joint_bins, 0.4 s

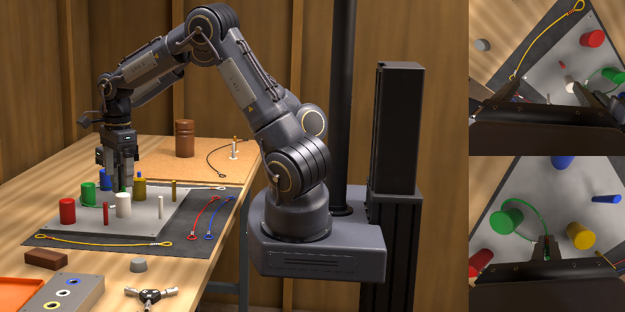R joints -31 59 -45 79 20 55 35, 561 -163 60, 0 -1 -100, -69 -72 1, 9. L joints -38 45 -20 82 -5 62 66, 501 24 151, 0 0 -100, 64 -77 0, 110. Torso joints 518. Base. Camera 43 1494 594, 11 -96 -25, -99 -12 1

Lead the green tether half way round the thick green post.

134 136 133 129 131 117 126 0 128 128 128 128 128 128 128 255 128 128 128 128
